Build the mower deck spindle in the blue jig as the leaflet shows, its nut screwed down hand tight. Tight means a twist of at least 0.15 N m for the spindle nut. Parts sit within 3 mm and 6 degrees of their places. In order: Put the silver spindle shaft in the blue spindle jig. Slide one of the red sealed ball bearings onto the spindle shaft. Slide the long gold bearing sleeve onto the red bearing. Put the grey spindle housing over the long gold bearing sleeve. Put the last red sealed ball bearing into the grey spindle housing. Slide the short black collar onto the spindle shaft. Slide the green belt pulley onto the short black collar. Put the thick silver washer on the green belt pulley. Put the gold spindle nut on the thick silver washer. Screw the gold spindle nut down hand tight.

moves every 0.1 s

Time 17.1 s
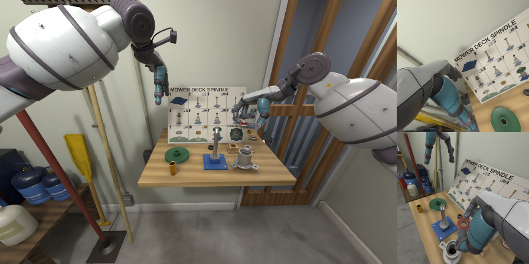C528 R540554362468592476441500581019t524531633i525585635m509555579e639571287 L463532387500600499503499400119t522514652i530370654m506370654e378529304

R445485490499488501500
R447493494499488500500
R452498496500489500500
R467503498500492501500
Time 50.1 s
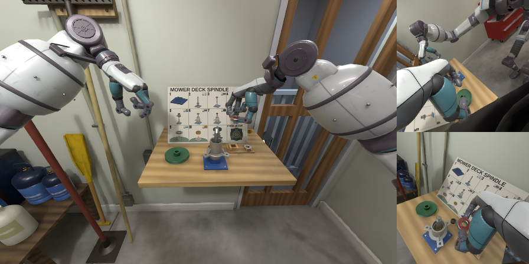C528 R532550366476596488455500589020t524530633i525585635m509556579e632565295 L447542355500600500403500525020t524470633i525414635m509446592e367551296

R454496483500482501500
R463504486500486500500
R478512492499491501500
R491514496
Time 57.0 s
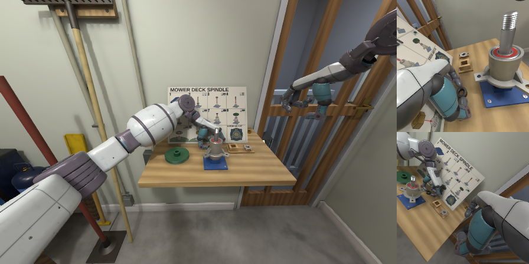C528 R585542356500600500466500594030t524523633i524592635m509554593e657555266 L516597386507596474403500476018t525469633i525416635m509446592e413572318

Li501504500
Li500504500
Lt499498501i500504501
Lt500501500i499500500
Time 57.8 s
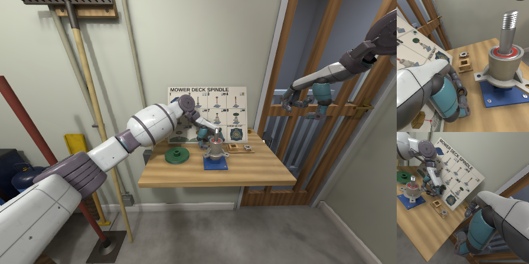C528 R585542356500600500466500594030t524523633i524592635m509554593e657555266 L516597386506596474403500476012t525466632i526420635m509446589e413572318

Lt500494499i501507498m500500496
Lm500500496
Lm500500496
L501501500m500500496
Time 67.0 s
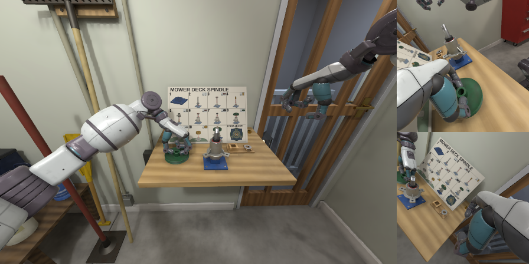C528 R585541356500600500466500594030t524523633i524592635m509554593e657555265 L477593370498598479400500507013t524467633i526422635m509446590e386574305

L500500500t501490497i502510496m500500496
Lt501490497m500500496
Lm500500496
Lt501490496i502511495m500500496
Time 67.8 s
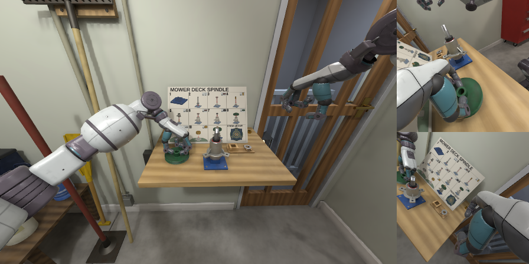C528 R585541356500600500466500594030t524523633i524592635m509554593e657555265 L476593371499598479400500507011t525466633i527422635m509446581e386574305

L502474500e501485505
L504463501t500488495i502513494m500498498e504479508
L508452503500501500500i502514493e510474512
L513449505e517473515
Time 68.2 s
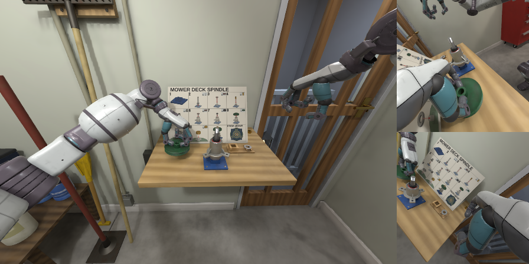C528 R585541356500600500466500594030t524523633i524592635m509554593e657555265 L478580371499598479400500508012t524465633i526422635m509444579e388567308

L520450507500502500500t501488495e524470519
L525453508500503500500
L530456508500504500500
L534459507500504500500
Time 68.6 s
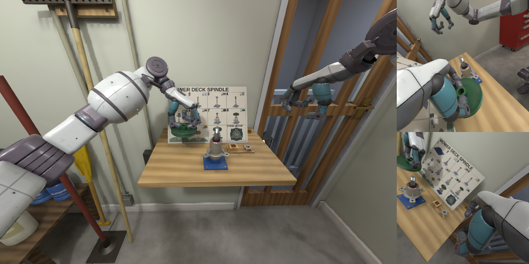C528 R585542356500600500466500594030t524523633i524592635m509554593e657555265 L487560374498598479401500512012t524465633i526422635m509444578e399555315

L540465500500505501500
L543471492500505501500e534479513
L544481481501505500500e525487509
L542490474501505500500e518496505
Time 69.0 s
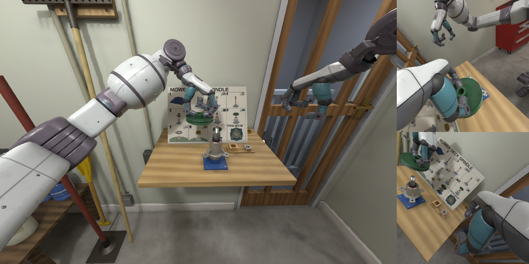C528 R585542356500600500466500594030t524523633i524592635m509554593e657554265 L502549373496598479402500518012t524465633i526422635m509444578e413547321

L538498471500505500500e516503504
L531501475500504499500e512505503
L521504483
L511506491500501499500
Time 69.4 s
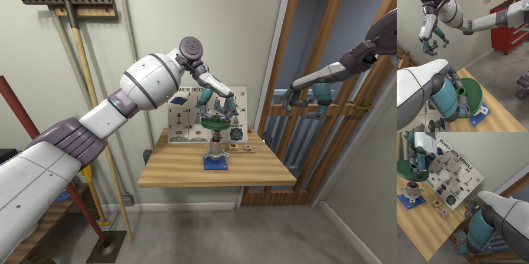C528 R585542356500600500466500594030t524523633i524592635m509554593e657555265 L517549361495598480403500524012t524465633i526422635m509444578e418549322

hold
L500501499
hold
hold
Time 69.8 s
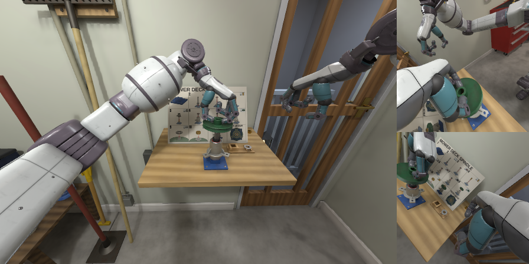C528 R585542356500600500466500594030t524523633i524592635m509554593e657555265 L518550360495598480403500525012t524465633i526422635m509444578e418550322

L500499499500500499500
L499500498501500497500
L498504498
L498507499501500499500
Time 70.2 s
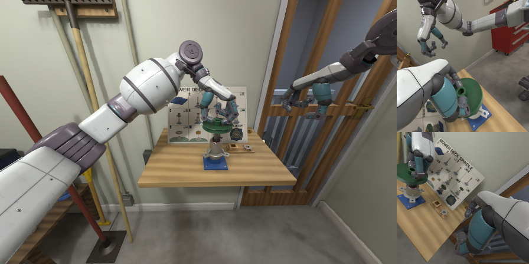C528 R585542356500600500466500594030t524523633i524592635m509554593e657555265 L518552360498598481403503525012t524465633i526422635m509444578e417552322

L500509500
L501511500
L501518500
L500522500
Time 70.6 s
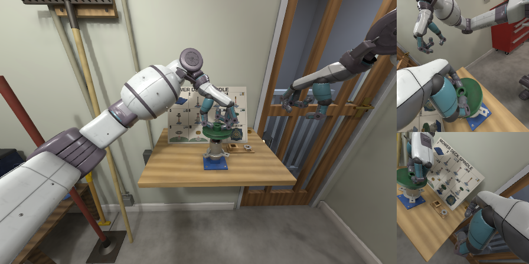C528 R585542356500600500466500594030t524523633i524592635m509554593e657555265 L518558360498598481403502525012t524465633i526422635m509444578e416555321

L499520500
L500514500t500491496i502511495
Lt500497499i501504499
Lt500501500i500499500
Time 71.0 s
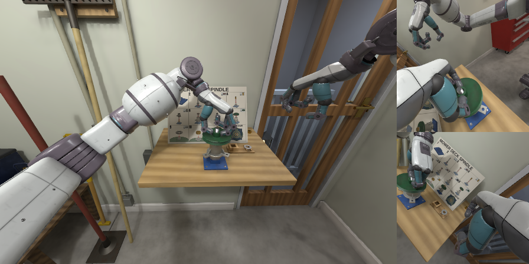C528 R585541356500600500466500594030t524523633i524592635m509554593e657555265 L518563360498598481403502525013t524466634i526421636m509444578e415559320

L500500499
Lt500501499
Lt500501500i500500499
Lt500504500i499497499
Lt500507500i499491499m500501504
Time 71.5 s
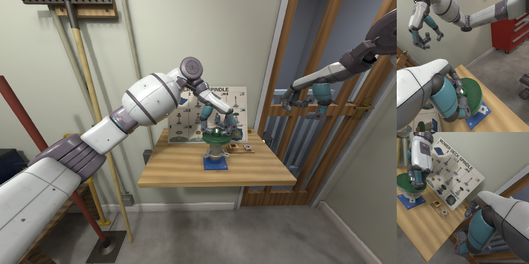C528 R585542356500600500466500594030t524523633i524592635m509554593e657555265 L518563360498598481403502525016t524468633i526419635m509444578e415559320

Lt500509500i499491500m500502508
Lt500504500i499495500m500502509
Lt500499500m500501509
Lm500500506
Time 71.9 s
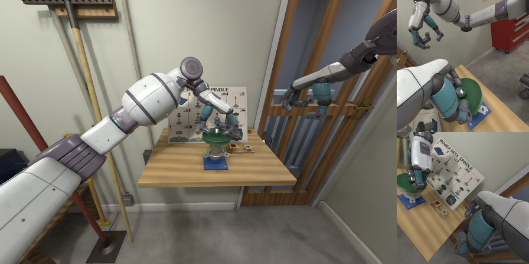C528 R585542356500600500466500594030t524523633i524592635m509554593e657555265 L518563360498598481403502525026t524475633i525411635m509446588e415559320

Lm500499504
Lt500499500m500499502
hold
R499501501t500502500i500498500 L500499500m500500501
R497504503500499500500 L500494500e499493501
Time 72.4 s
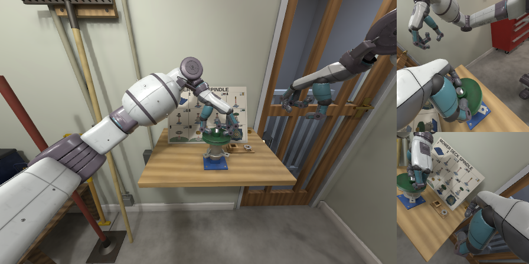C528 R585542356500600500466500594029t524524633i524592635m509554593e657555266 L518563360498598481403502525024t524473633i525411635m509446592e415559320

R494510506t500504499i500496499m500500498 L498488500
R488521512501497500500t500501500i500500501m500500501 L490478499501500500500
R482530518501496500500m500500501 L480472498502500500500
R477537523501495500500 L466472497503500500500
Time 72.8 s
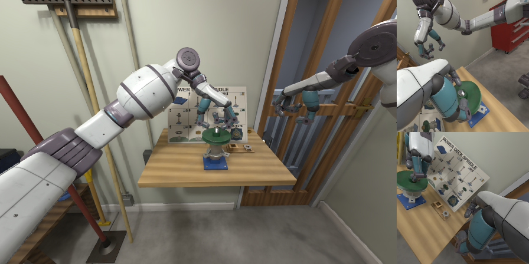C528 R580549361500600501462499592026t524526633i525590635m509554593e655558268 L514555359498598483403502525023t524472633i525411635m509446593e412554320

R474540525501495501500 L455478497503500500500e467490489
R473543526501495501500i500500499 L448484496503500499500
R474543526501495500500 L446488495503500499500
R475544526502495500500 L446493495503500500500
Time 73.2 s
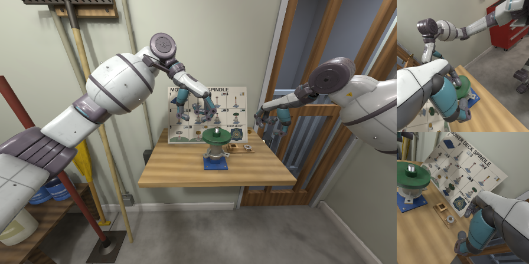C528 R570566371499600501455499589026t524526633i525591635m509554593e650567274 L494548358499599488403502525023t524472633i525411635m509446593e398553315

R476543525502496501500 L447493496504500500500e462499481
R479540522501496501500 L447493495504500500500e463498480
R482534517501497500500 L446493495503500500500e465499479
R488525511501498500500 L446494495503500500500e467501478
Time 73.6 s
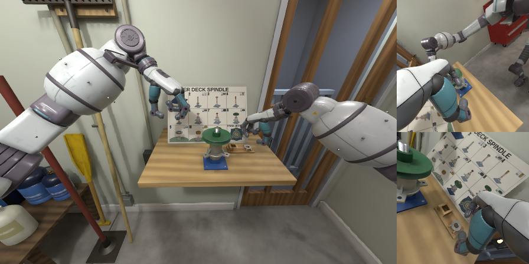C528 R561582381498600502450497587026t524526633i525591635m509554593e644574279 L472545357500600494403501525023t524472633i525411635m509446593e382553307

R494518505501499500500 L447494495503500500500e468498478
R499509502 L452494495503500500500
L458494496503500501500e474493480
L470496497502500501500e479488483
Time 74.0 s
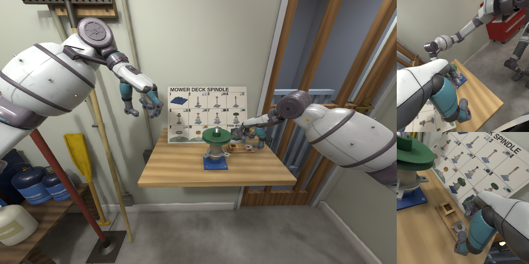C528 R559587382498600503449497586026t524526633i525591635m509554593e643577279 L455542355501600498403501524023t524472633i525411635m509446593e370552298

L481497498e485487488
R500500500 L492499499e493493494
L498500500500500500500
hold
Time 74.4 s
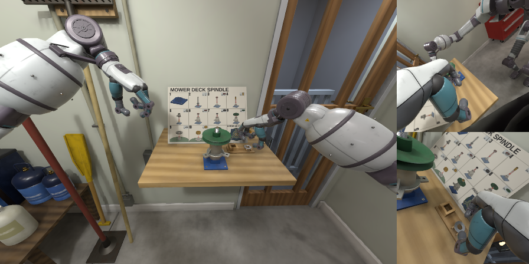C528 R559587382498600503449497586026t524526633i525591635m509554593e643577279 L447542355500600500403500524023t524472633i525411635m509446593e365549294

hold
R499505500
R499510500
R499513501
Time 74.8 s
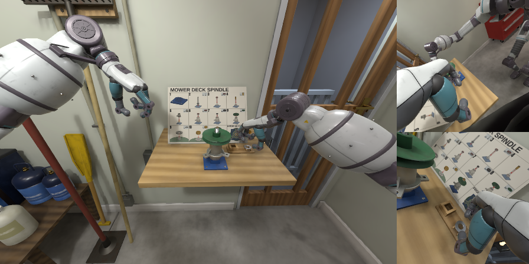C528 R559589382498600503449497586026t524526633i525591635m509554593e643577279 L447542355500600500403500524023t524472633i525411635m509446593e366549295

R500512501
R500508500
hold
Rt500501500i500499500
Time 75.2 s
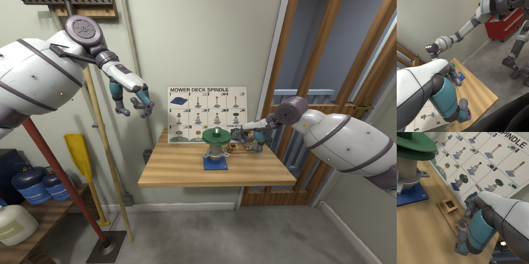C528 R559592382498600503449497586026t524526633i525591635m509554593e643578278 L448542355500600500403500524023t524472633i525411635m509446593e366549295

Rt500505500i500495500
hold
R499501500i500495500
Ri500501500
Ri500501500
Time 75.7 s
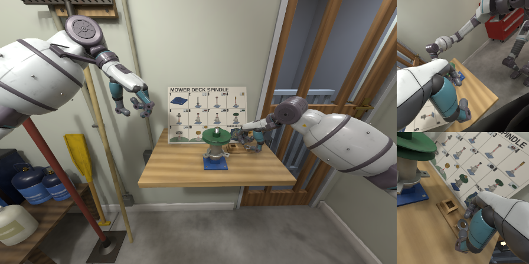C528 R559592382498600503449497586020t523531633i525588635m509554593e643578278 L448542355500600500403500524023t524472633i525411635m509446593e366549295

Rt501502501
Rt501503501
hold
Rt501503500
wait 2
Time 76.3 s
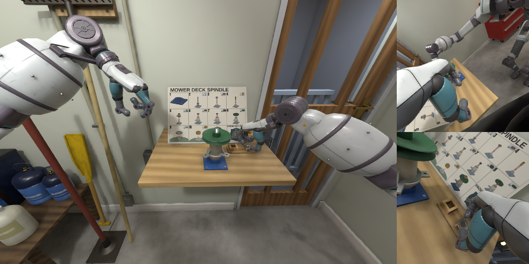C528 R559592382498600503449497586018t524533633i525589635m509554593e643578279 L448542355500600500403500524023t524472633i525411635m509446593e366549295

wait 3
Rt500498500i500498499m500500499
Rt500500499i500496499m500500497
Rt501502499i501494498m500499496
Rm500500496
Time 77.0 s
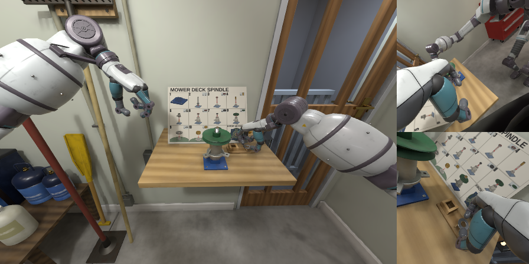C528 R559592382498600503450497586016t524534632i525587635m509554590e643578278 L448542355500600500403500524023t524472633i525411635m509446593e366549294

Rt501503500m500500496
Ri501495499m500500496
Rm500500496
Rt500501500m500500496
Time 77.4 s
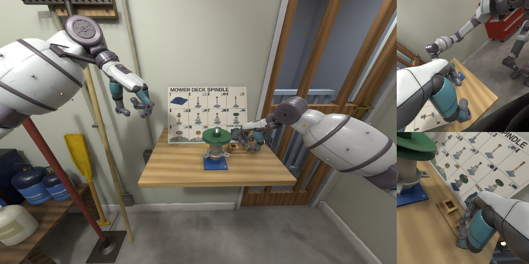C528 R559592383498600503450497586014t525536632i525587635m509554585e643579278 L448542355500600500403500524023t524472633i525411635m509446593e366549295

hold
Rt500498500i501497499m500500501
Rt500494501i499500500m500500506
Rt499491501i499502500m500500508
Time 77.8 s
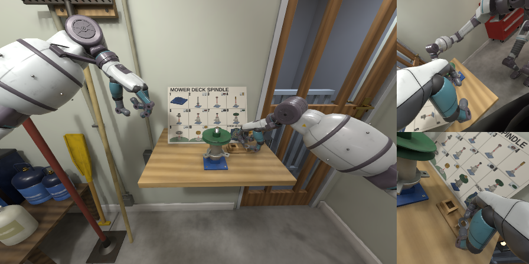C528 R559592383498600503450497586016t525534632i525587635m509554587e643579278 L448542355500600500403500524023t524472633i525411635m509446593e366549294

Rt499492501i499503500m500500507
Rt500493501
Rt500495501
R500500500t500496501
R500499500t500499501i500499500
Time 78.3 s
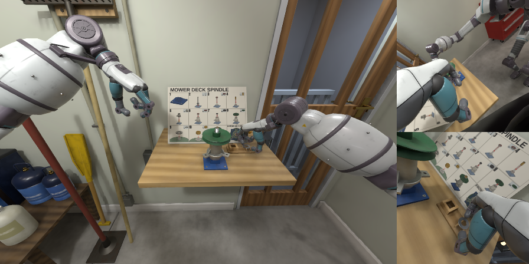C528 R559592382498600503449497586025t524526633i525590635m509554592e643578278 L448542355500600500403500524023t524472633i525411635m509446593e366549295

Rt500504501i500495501
hold
Rt500505500i500495500
Ri501494500
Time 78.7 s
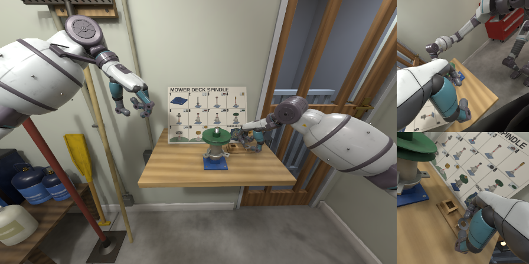C528 R559592382498600503449497586020t524530634i525585636m509554592e643578278 L448542355500600500403500524023t524472633i525411635m509446593e366549295

Rt500503500i501494500
Ri501495500
Rt500503500i500495500
Rt500500499i500498499
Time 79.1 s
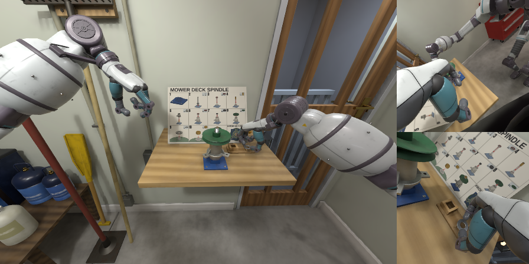C528 R559591382498600503449497586015t524532634i526580636m509554592e643578279 L448542355500600500403500524023t524472633i525411635m509446593e366549295

Rt501502498i501496498m500500497
Rt501504498i501495497m500499496
hold
Rt500505498i501493497m500500496
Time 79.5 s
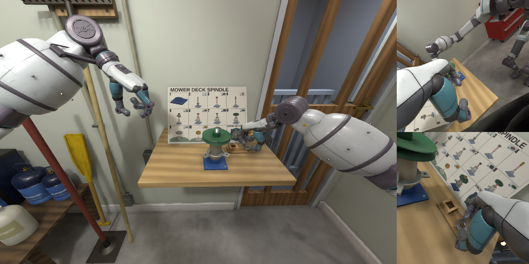C528 R559592382498600503449497586015t525532634i526581636m509553589e643578278 L448542355500600500403500524023t524472633i525411635m509446593e366549295

Rt499505498m500500496
Rm500500496
R500500501m500500496
R500495500m500500496
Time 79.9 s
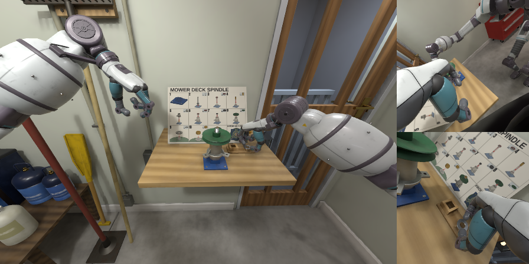C528 R559591382498600503449497586014t525532634i526581636m509553584e643578279 L448542355500600500403500524023t524472633i525411635m509446593e366549295

R499487499t499504498i501493498m500500496
R493474493501498500500t499502498i501495498m500501497
R487464487500497500500m500502499
R481457481500496500500m500501502
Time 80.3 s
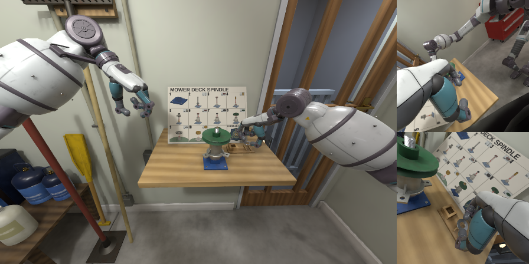C528 R557585380498600503448496585015t525532634i526581636m509554580e643575280 L448542355500600500403500524023t524472633i525411635m509446593e365549294

R477455478500496500500i501495498 L499500500
R474455476500495500500t499501499
R472456475499495500500t499502499
R470458475499494500500i501494498
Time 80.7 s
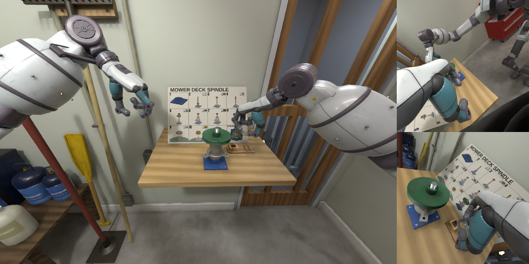C528 R546564370498600504442496582015t524532634i526581636m509555582e640569287 L447542355500600500403500524023t524472633i525411635m509446593e366549295

R466461476499493500500t500503498m500501498
R460469480500492500500t500504498i501493497
R454477485500491500500m500501497
R452489491499491500500t499504498i501492497
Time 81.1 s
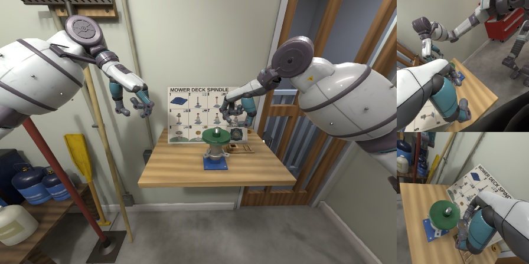C528 R531551362498600504434496575015t525533634i526581636m509556580e631564297 L447542355500600500403500524023t524472633i525411635m509446593e365549295

R456499496499491500500t499503498i501494497
R469506498499494501500t499502498
R483508499500497501500i501495498m500499502
Rm500499503
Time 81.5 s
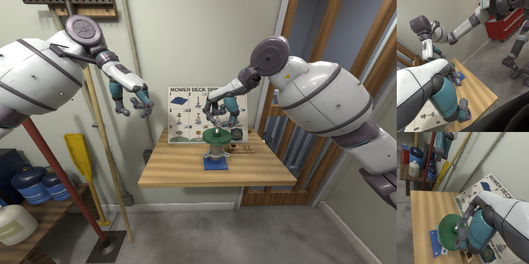C528 R517552360498600502428497569016t524533634i526581636m509556579e623564304 L447542355500600500403500524023t524472633i525411635m509446593e366549294

R499502500t499501499m500499503
R500500500m500500502
hold
hold
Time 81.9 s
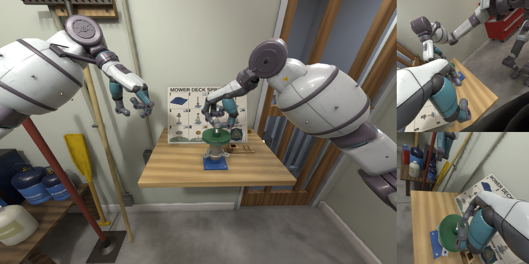C528 R517553361497600503427496569015t524532634i526580636m509555583e622564304 L447542355500600500403500524023t524472633i525411635m509446593e366549295

R501502500
R501505501
R500507501
R500508500
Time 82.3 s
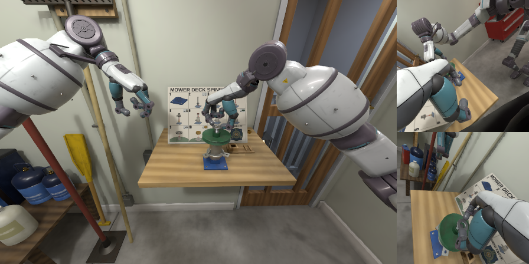C528 R517554361497600503427496569015t524532634i526580636m509555583e623565303 L447542355500600500403500524023t524472633i525411635m509446593e365549295

R500508500
R500508500
R500507500
R500506500i501497498m500500501
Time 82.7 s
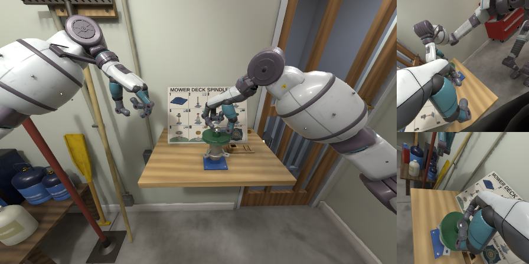C528 R517558361497600503427496569015t524532634i526580636m509555583e623567302 L447542355500600500403500524023t524472633i525411635m509446593e365549295

Rt500501500i500499500
Rt500499500i500501500m500500499
Rm500500499
Rt500498500i500501500
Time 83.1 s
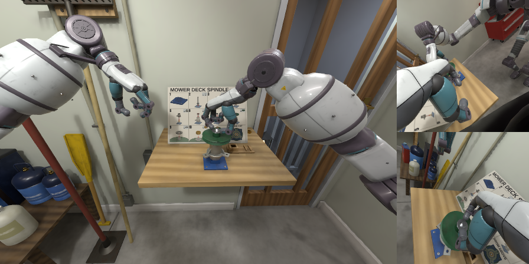C528 R517558361497600503427496569016t524532634i526581636m509555583e624568302 L447542355500600500403500524023t524472633i525411635m509446593e366549295

Rt500497500i499505500m500499504
Rt500494500i499508499m500499507
Rt500493500i499508499m500500507
Rt500496499m500500506
